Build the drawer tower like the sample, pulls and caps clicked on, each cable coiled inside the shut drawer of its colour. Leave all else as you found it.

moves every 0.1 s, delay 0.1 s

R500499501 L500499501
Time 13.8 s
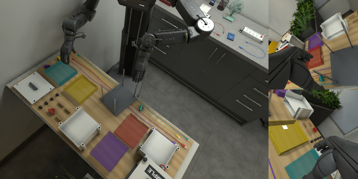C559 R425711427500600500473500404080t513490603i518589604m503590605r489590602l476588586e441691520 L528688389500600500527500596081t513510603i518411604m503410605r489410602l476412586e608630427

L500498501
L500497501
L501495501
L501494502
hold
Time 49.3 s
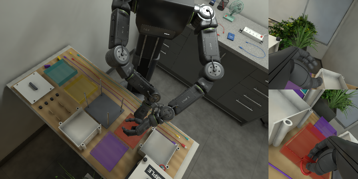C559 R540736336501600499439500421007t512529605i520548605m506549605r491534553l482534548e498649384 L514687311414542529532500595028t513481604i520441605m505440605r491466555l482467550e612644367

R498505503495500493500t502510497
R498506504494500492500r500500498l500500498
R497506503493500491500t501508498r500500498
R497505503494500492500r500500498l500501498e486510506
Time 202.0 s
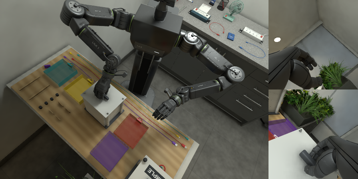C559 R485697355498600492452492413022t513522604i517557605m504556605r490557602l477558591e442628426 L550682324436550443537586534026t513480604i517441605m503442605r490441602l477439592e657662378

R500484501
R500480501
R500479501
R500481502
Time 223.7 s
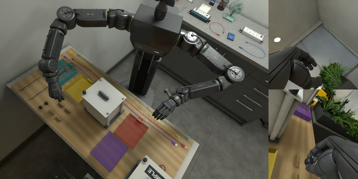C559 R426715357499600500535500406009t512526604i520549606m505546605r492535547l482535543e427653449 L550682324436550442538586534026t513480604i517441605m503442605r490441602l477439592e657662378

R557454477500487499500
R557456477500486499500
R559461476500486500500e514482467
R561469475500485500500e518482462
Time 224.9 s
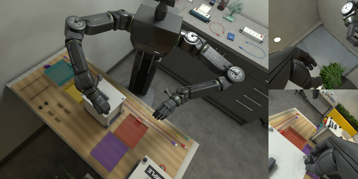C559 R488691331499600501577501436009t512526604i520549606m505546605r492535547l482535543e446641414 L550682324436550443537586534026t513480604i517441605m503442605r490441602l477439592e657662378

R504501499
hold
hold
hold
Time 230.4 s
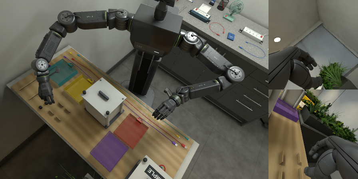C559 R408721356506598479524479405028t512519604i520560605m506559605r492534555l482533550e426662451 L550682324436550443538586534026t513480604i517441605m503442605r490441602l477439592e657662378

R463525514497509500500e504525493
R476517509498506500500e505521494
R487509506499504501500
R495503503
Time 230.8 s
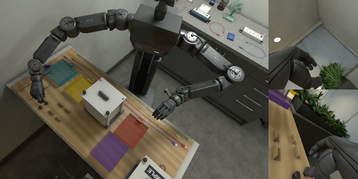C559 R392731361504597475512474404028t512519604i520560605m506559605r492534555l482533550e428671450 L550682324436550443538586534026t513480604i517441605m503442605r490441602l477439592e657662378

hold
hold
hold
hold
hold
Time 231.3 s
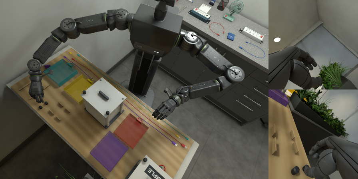C559 R391732361502597475511475404028t512519604i520560605m506559605r492534555l482533550e428672450 L550682324436550443538586534026t513480604i517441605m503442605r490441602l477439592e657662378

R502498500
hold
hold
hold
R501503501
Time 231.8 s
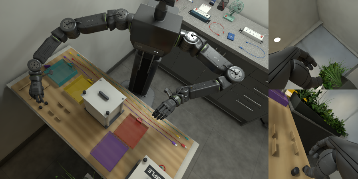C559 R391732361502597475511475404028t512519604i520560605m506559605r492534555l482533550e428672450 L550682324436550443538586534026t513480604i517441605m503442605r490441602l477439592e657662378

R502508501
R502515501
R502521501e505519491
R501525501e508524490
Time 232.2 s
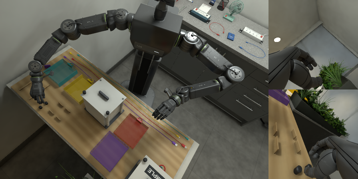C559 R391735361503597475511474404028t512519604i520560605m506559605r492534555l482533550e428673449 L550682324436550442538586534026t513480604i517441605m503442605r490441602l477439592e657662378

R502526501
R501522501
R501515501500500500500
R501508501
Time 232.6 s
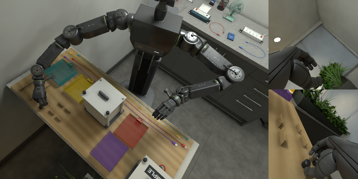C559 R392744361503597475511474404028t512519604i520560605m506559605r492534555l482533550e431680446 L550682324436550443538586534026t513480604i517441605m503442605r490441602l477439592e657662378

R501503501
Re503506498
hold
Rt501499501
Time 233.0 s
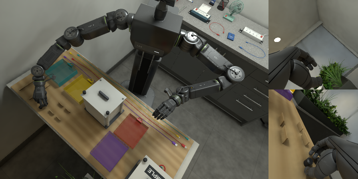C559 R391745361503597475511475404027t512520604i520560605m506559605r492534555l482533550e432682445 L550682324436550442538586534026t513480604i517441605m503442605r490441602l477439592e657662378

Rt501499501
hold
Rt500502500i500497500m500497500
Rt500505500i500495500m500495500
Rm500495500
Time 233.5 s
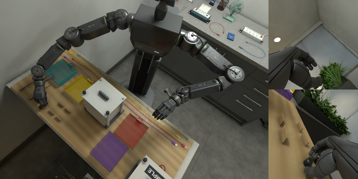C559 R391745361503597475511475404025t512520604i520558605m506558605r492534555l482533550e432683445 L550682324436550442538586534026t513480604i517441605m503442605r490441602l477439592e657662378

Ri500495500m500495500
Rt500506500i500495500m500495500
Ri500495500m500495500
Rt500506500i499495500m500495500
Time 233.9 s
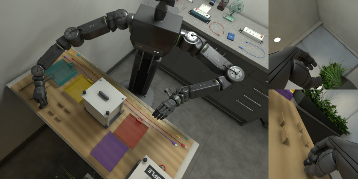C559 R391745361503597475511475404016t512523605i520552605m506551605r492534555l482533550e432683445 L550682324436550442538586534026t513480604i517441605m503442605r490441602l477439592e657662378

Rt500507499i499498500m500495500
Rt500503499i499500500m500494500
Rt501507498i500497499m499498499
Rt501512497i499494498m499497497r500500498l501500499
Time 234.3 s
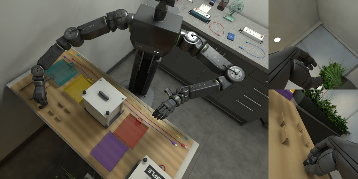C559 R391745361503597475511475404013t512523605i520551606m506547606r492534555l482533550e432683445 L550682324436550442538586534026t513480604i517441605m503442605r490441602l477439592e657662378

Rt501516495i499492497m499495496l501500498
Rr500500497
Rl501500498
Rt502513496m500496498r500500498l501500498
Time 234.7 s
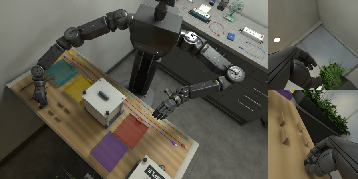C559 R391746361503597475511475404010t512526604i520550605m505547605r492534553l482533548e432683445 L550682324436550442538586534026t513480604i517441605m503442605r490441602l477439592e657662378

Rr500500498
Rr500500498l500500498
hold
Rr500500498l500500498
R502497501
R502492501
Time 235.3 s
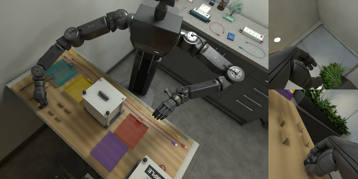C559 R391746361503597475511475404010t512526604i520550605m505547605r492534550l482533545e432683445 L550682324436550442538586534026t513480604i517441605m503442605r490441602l477439592e657662378

R507482502499499500500r500501498l500501499
R513473504499497500500
R526465507500493500500
R537460510500490500500
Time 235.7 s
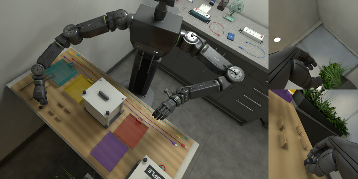C559 R393741361503597474513474404010t512526604i520550605m505547605r492534548l482534544e430680450 L550682324436550443538586534026t513480604i517441605m503442605r490441602l477439592e657662378

R550457512500487500500
R557457513500485499500i498492497r499501499l500501499
R562457514500483499500
R563457514500483499500
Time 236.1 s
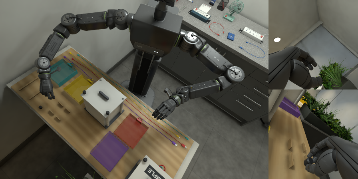C559 R408727365506597475526474407010t512526604i520550605m505547604r492535547l482534543e426671462 L550682324436550442538586534026t513480604i517441605m503442605r490441602l477439592e657662378

R563457515500483499500
R563457515500483499500
R563457515500483499500
R563457514500483499500
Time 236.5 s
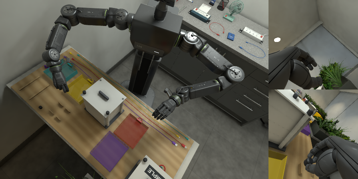C559 R430712370511597477544474414010t512526604i520550605m505547604r491535547l482535542e425664471 L550682324436550443538586534026t513480604i517441605m503442605r490441602l477439592e657662378

R564458514500483499500
R564460514500482499500
R564467515500482499500
R563474514500483499500e498497490
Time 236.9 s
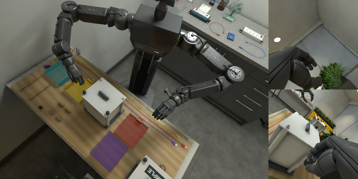C559 R453698375516597479560474424010t512526604i520550605m505547604r491535547l482535542e426661474 L550682324436550443538586534026t513480604i517441605m503442605r490441602l477439592e657662378

R556485513500485499500e498498489
R546493510500487499500
R531500507500491499500
R517503505
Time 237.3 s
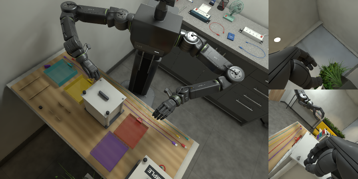C559 R472691380519597482573474437010t512526604i520550605m505547604r491535547l482535542e425660471 L550682324436550443538586534026t513480604i517441605m503442605r490441602l477439592e657662378

R507502503500498500500
hold
R501500501
hold
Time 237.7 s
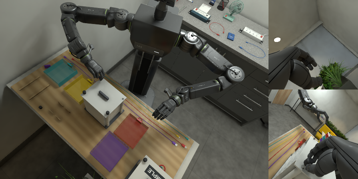C559 R477692381520597484576474440010t512526604i520550605m505547604r491535547l482535542e425660470 L550682324436550443538586534026t513480604i517441605m503442605r490441602l477439592e657662378

hold
hold
hold
R500500502
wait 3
R500501500
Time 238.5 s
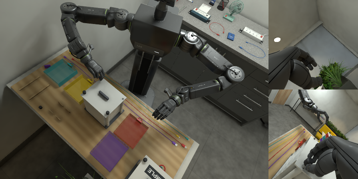C559 R477692381520597484576474440010t512526604i520550605m505547604r491535547l482535542e425660470 L550682324436550443538586534026t513480604i517441605m503442605r490441602l477439592e657662378

R500502500
R500505499
R500506499
R500507500
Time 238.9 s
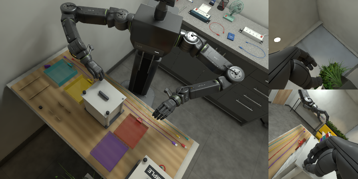C559 R476693380520597484576474440010t512526604i520550605m505547604r491535547l482535542e425661470 L550682324436550443538586534026t513480604i517441605m503442605r490441602l477439592e657662378

R501507501
R501506501
R501504501
Rt501513497i499491497m500497499r500501500
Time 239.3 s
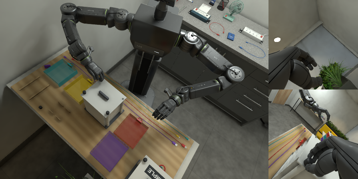C559 R476696380520597484576474440010t512526604i520550605m505547604r491535547l482535542e425661470 L550682324436550442538586534026t513480604i517441605m503442605r490441602l477439592e657662378

hold
hold
hold
hold
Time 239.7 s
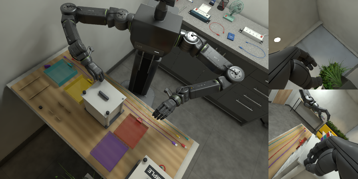C559 R476696380520597484576474440010t512526605i521550605m505547605r491536547l482535542e425661470 L550682324436550442538586534026t513480604i517441605m503442605r490441602l477439592e657662378

Rt501506498i499495498m500498499
Rt501500500i499500500m500499500
Rt500499500i500501500m500501500
Rt500499500i500502500m500502500
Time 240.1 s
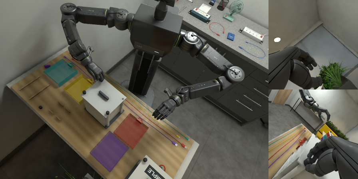C559 R476696380520597484576474440012t512525605i521551605m505548605r491536547l482535542e425661470 L550682324436550443538586534026t513480604i517441605m503442605r490441602l477439592e657662378

Rt500498500i500502500m500503500
Rt500497500i500503500m500503500
Rt500496500i500504500m500506500r500498502l500499501
Rt501499500i499503500r500497503l500499504
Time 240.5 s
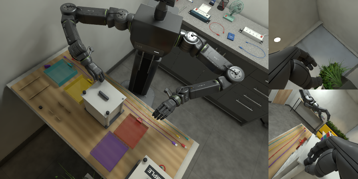C559 R476696380520597484576474440019t512522605i521554605m505552605r491536547l482535543e425661470 L550682324436550443538586534026t513480604i517441605m503442605r490441602l477439592e657662378

Rm500504500r500499505
Rr500500503l501499505
R500500501t500501500r500500502
Rr500500502l501499503
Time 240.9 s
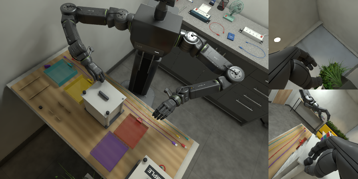C559 R476696380520597484576474440021t512522605i520556605m505556605r492534552l482533548e425661470 L550682324436550442538586534026t513480604i517441605m503442605r490441602l477439592e657662378

hold
Rr500500502
Rr500500502l500500501
hold
R501497501t500497500i500504500m500504500
R501493501
R499487500500501500500i500503500
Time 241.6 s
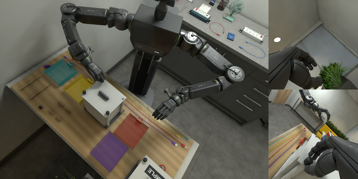C559 R476696380520597484576474440022t512522605i520557605m505557605r492534555l482532550e425661470 L550682324436550443538586534026t513480604i517441605m503442605r490441602l477439592e657662378

R494481499500503500500
R484480496501508501500
R471482493502515502500
R456491489503522503500
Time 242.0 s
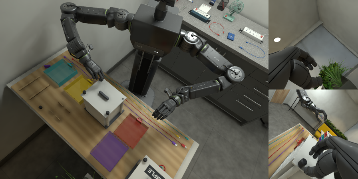C559 R474691379519597483573474437027t512519605i520560605m506560605r492534555l482532550e425660470 L550682324436550443538586534026t513480604i517441605m503442605r490441602l477439592e657662378

R443501485504529503500
R436513482504532503500
R434523481504534503500
R434531482505533503500
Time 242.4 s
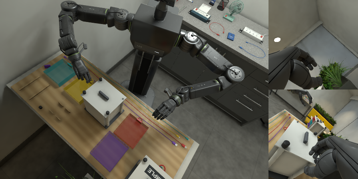C559 R456690374511598483551480417028t512519605i520560605m506560605r492534555l482532550e425659473 L550682324436550442538586534026t513480604i517441605m503442605r490441602l477439592e657662378

R436536482505533502500
R437539483505532502500
R437539483505532502500
R437540483505532502500e500511476
